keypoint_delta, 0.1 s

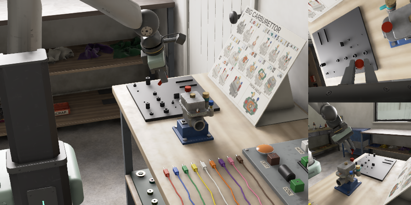R 9 640 1491, 22 90 38, 3 38 -93, 18. Camera 1649, -2 44 90, 100 3 0

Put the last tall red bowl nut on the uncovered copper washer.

R510490471512497497521492506
